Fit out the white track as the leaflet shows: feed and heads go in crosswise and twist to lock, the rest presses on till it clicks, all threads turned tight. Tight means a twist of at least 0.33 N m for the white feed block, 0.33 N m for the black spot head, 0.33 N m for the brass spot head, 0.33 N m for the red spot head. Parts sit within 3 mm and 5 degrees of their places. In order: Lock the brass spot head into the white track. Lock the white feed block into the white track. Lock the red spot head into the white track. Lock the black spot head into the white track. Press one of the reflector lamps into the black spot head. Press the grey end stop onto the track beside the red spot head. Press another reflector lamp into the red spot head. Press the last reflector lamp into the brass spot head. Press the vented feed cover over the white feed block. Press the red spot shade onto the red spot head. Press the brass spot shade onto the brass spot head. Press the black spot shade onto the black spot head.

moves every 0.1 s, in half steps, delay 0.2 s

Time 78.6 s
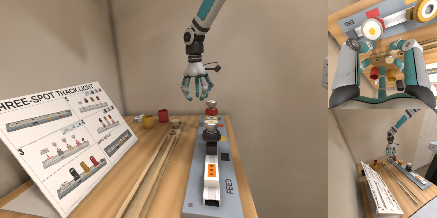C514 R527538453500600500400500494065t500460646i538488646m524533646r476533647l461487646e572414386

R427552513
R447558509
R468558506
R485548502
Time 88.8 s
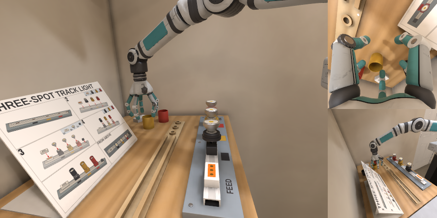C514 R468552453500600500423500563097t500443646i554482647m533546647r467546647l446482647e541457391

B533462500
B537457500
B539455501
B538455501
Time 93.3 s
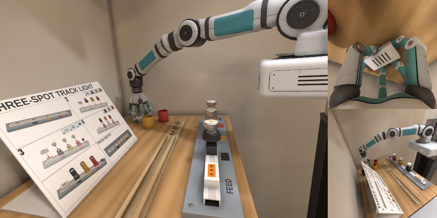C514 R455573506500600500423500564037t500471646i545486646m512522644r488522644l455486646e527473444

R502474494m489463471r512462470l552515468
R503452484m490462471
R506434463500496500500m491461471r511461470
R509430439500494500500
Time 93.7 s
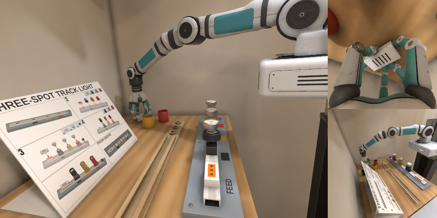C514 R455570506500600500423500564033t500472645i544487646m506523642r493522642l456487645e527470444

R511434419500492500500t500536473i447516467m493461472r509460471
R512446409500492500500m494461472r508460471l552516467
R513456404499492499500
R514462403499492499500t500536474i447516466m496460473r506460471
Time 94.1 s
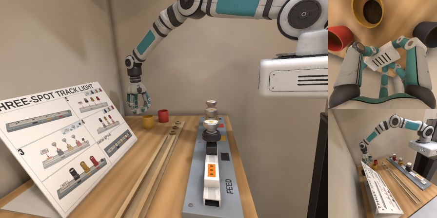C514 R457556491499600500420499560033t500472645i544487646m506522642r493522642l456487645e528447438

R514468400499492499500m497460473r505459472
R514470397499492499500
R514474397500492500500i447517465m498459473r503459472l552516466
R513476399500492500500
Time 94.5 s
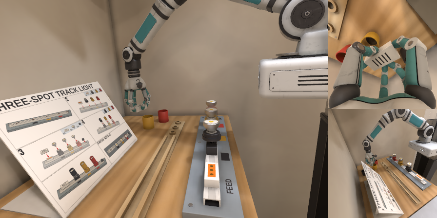C514 R460547466500600500416500554033t500472645i544486646m507522642r493522643l456487645e531426424

R515478399499492499500i447518465m500459474r501458472
R515480399497492500500
R514484397497492500500
R514486397499492499500t500536473
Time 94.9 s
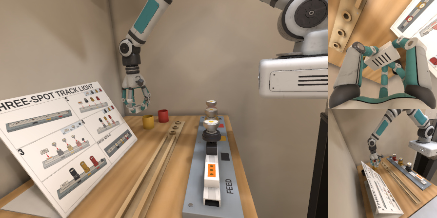C514 R462543446500600501413500550033t500472645i544486646m507522642r493522643l456487645e534417415

R514486397500492500500
R514488397500492500500
R515490399499492499500
R515492399497492500500
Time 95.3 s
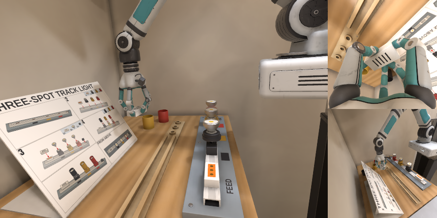C514 R465541423500600501410500544033t500472645i544487646m507522642r493522643l456487645e537410404

R514494397499492501500r501458473l553516465
R514494397500492500500
R514496397499492499500
R515500399497492500500
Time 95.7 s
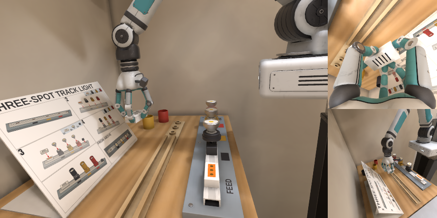C514 R467539400500600501408500539033t500472645i544487646m507522643r493522643l456487645e540406393

R514500397499494501500
R515502396500494500500
R515506399499492499500t500536473i447516464m500459475
R514510400497492500500
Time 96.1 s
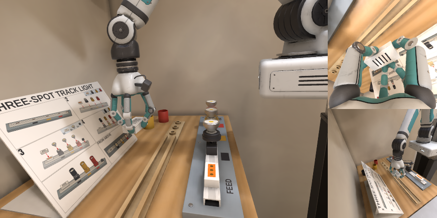C514 R470540376500600501406500534033t500472645i544487646m507522643r493522643l456487645e542405383

R514514400499492501500
R514518400499492501500
R513526410
R511532427499498499500
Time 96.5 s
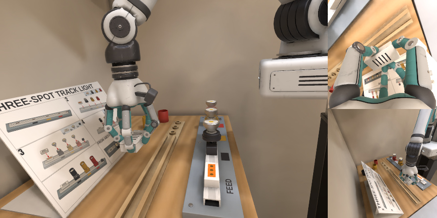C514 R473543354500600501404500528033t500472645i544487645m507522643r493522643l456487645e541406373

R507534453499498499500
R506532476r500458474
R504518490
hold
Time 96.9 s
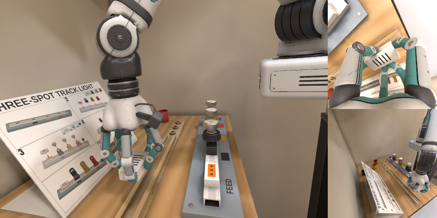C514 R474550339500600501403500526033t500472645i544487645m507522643r493522643l456487645e538411365

hold
Ri446516464l554515464
hold
hold
R503498503
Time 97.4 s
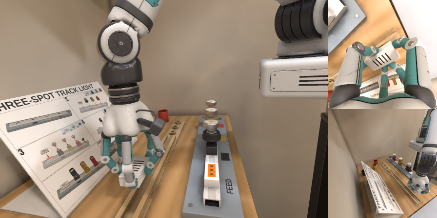C514 R474552339500600500403500526034t500472645i544487645m507522643r493522643l456487645e537412364

R504498504
Rm501460476r500459475
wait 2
B497498500
B489491500
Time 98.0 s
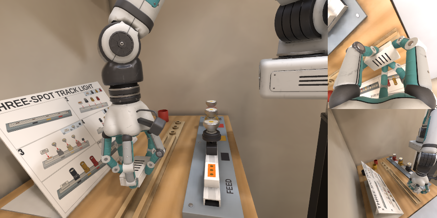C514 R475552339500600500403500526034t500472645i544487645m507522643r493522643l456487645e537412364

B477482500
R509492502 B466474500
B459468500
B456465500
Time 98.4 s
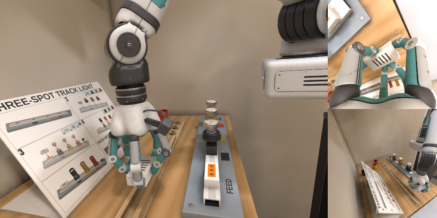C514 R480553340501600500403501526034t500472645i544487645m507522643r493522643l456487645e543412365

Rt500536472i446515463l554514463 B455465500
B459467500
B465472501
B475480501
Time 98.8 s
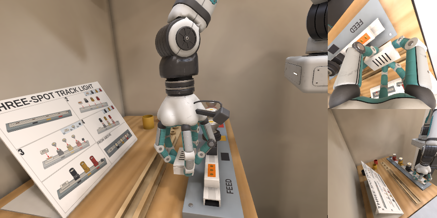C514 R505552345500600500403500526034t500472645i544487645m507522643r493522643l456487645e567412370

Rt500536474i447515464m501460477r500460476l554513465 B486489500
hold
R496502502
hold
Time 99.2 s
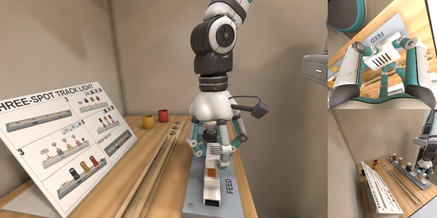C514 R520551348500600500403500526034t500472645i544486645m507522643r493522643l456487645e582412373

hold
hold
hold
hold
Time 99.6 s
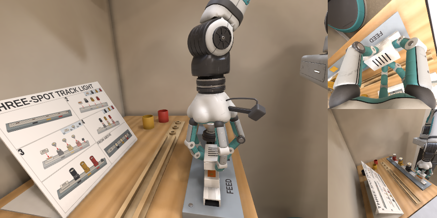C514 R519552348500600500403500526033t500472645i544487645m507522643r493522643l456487645e581412373

hold
R499506501
R496514504
R496518504501500501500t500536473i446514463m501461477
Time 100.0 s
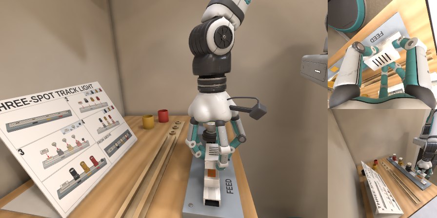C514 R519552348500600500403500526033t500472645i544487645m507522643r493522643l456487645e581412373

R497520503
R499520501
R501520501i447514464m501461478r500461477l553513465
R503520500
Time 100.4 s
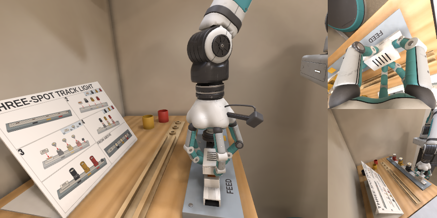C514 R518556348500600501403500526033t500472645i544486645m507522643r493522643l456487645e579415372

R503516500
R503510503
hold
Rl554513464
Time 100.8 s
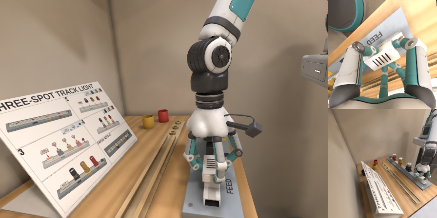C514 R517561348500600501403500526033t500472645i544486645m507522643r493522643l456487645e576418371

hold
R503500503
R503508500
R503516500
R501518501
R503518503i447513465m501462479r499461478l553513466
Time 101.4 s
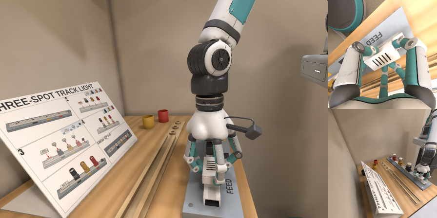C514 R517562348500600501403500526033t500472645i544486645m507522643r493522643l456487645e576419371

R504526501
R504532501t500535476i448516468m482464465r518463465l552515468
R504532504
hold
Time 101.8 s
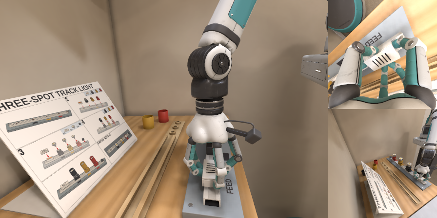C514 R517564348499600500403499526033t500472645i544486645m507522643r492522643l456487645e575420370

Ri448516469m484464467l552515469
hold
R504530504
R504520501
R503510500
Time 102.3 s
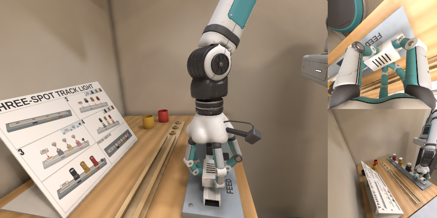C514 R517564348500600500403500525033t500472644i544487645m506522642r493522642l456487645e574420370

R503502500
R503494500
R503492500
hold
